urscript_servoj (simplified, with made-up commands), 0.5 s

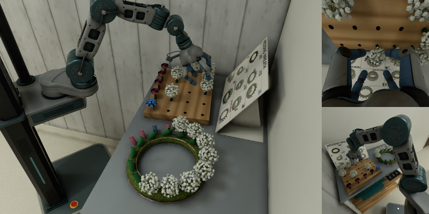R joints 51 -33 22 94 14 37 -33, 633 -356 142, 35 -32 -88, 94 12 33, 74, tips 0 -47 158, 47 0 157, 0 47 157, -47 0 157. Torso joints 583. Base. Camera -19 -1117 796, 38 66 -65, 86 -51 -2
servoj([0.8914, -0.5696, 0.3866, 1.6370, 0.2385, 0.6470, -0.5734])
rq_move(137)
set_thumb([0.000, -0.047, 0.158])
set_index([0.047, 0.000, 0.157])
set_middle([0.000, 0.047, 0.157])
set_ring([-0.047, 0.000, 0.157])
set_torso([0.583])
set_base([0.000, 0.000, 0.0000])

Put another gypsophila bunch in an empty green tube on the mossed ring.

servoj([0.8973, -0.5811, 0.4026, 1.6660, 0.2224, 0.5736, -0.5719])
set_base([0.000, 0.000, -0.0002])
